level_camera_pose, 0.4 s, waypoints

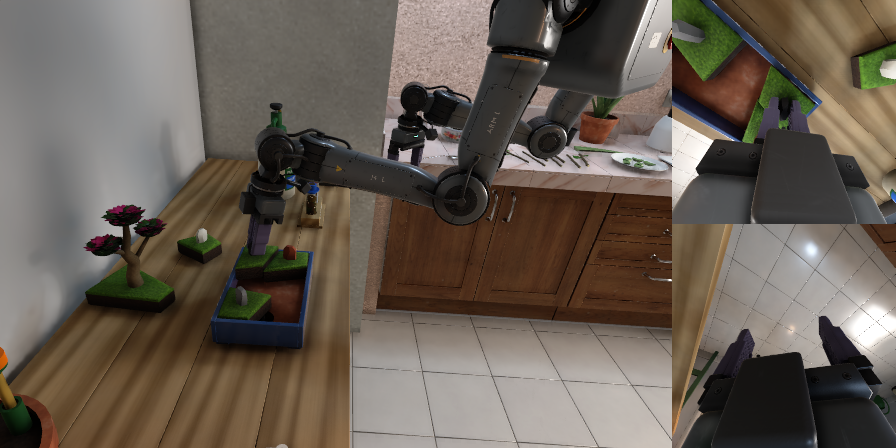R 221 431 1121, 0 100 0, 74 0 67, 94. L -138 463 727, -18 98 -10, -47 0 88, 17. Base. Camera 1397, 3 48 88, 100 -6 0
R555608530500600500574500567094 L466616432482598490453500588017 B500500500

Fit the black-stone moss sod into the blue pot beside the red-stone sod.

L466618432482598491454500589013
